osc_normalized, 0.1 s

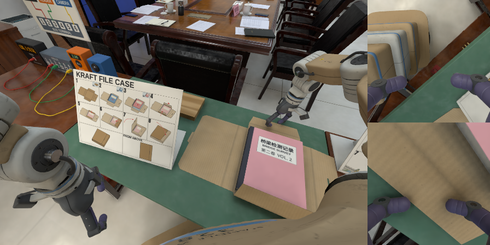R 364 -609 1, 0 10 -100, 3 99 10, 41, tips 0 -30 130, 0 27 131. L 259 104 159, -1 -2 -100, 100 -1 -1, 52, tips 0 34 133, 0 -34 133. Base. Head -23 49. Camera 95 -34 561, 61 -26 -75, -39 -92 0

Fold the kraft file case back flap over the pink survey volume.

[-0.003, 0.002, 0.023, -0.050, 0.002, 0.002, 0.38, 0.000, 0.000, 0.000, 0.000, 0.000, 0.000, 0.000, 0.000, 0.000, 0.000, 0.000, 0.000, 0.17, 0.000, 0.000, 0.000, 0.000, 0.000, 0.000, 0.000, 0.000, 0.000, 0.000, 0.000]
